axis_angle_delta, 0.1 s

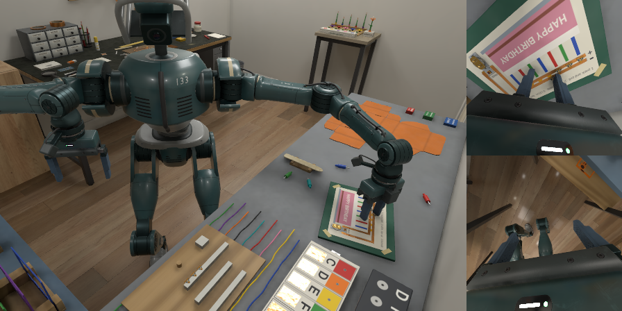R 363 -204 132, 0 0 -100, 0 -100 0, 110. L 479 571 20, 0 1 -100, -27 96 1, 38. Base. Camera 1031 80 635, -81 13 -57, 14 99 3

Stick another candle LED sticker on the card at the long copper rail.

right position: 0.0 0.1 0.0; rotation: -0.78 0.63 0.01 0.1
left position: -0.1 0.1 0.5; rotation: 0.76 0.65 0.05 0.5; gripper: 3.8
